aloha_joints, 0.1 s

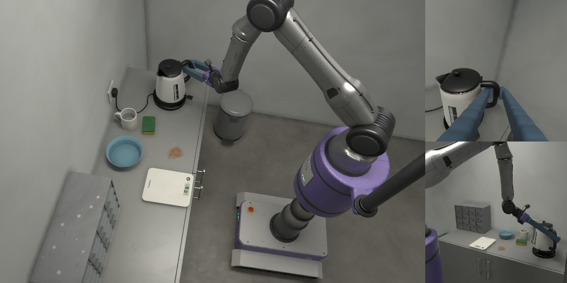R joints 24 56 119 36 -50 -11, 742 -514 186, 44 -68 -59, -80 -60 10, 22. Torso joints 349. Camera 650 759 1549, -5 -52 -85, -99 -11 13
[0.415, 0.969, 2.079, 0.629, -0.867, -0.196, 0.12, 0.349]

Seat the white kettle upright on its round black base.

[0.427, 0.955, 2.091, 0.590, -0.856, -0.149, 0.00, 0.349]
